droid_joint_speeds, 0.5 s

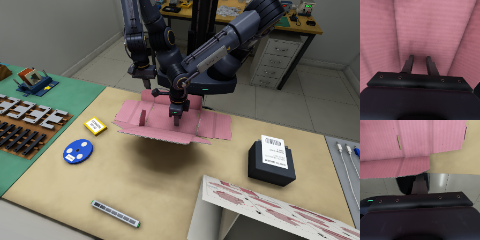R joints 14 6 9 137 -25 35 18, 297 -229 35, 7 11 -99, -7 -99 -12, 0. L joints -20 55 20 86 -39 60 -34, 455 -57 15, 0 0 -100, -100 7 0, 34. Torso joints 430. Base. Camera 906 7 554, -64 -8 -76, -14 99 2

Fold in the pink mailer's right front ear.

[0.00, 0.00, 0.00, -0.01, 0.01, 0.01, -0.01, 1.00, 0.00, 0.00, 0.00, 0.00, 0.00, 0.00, 0.00, 0.68, 0.000, 0.000, 0.000, 0.000]
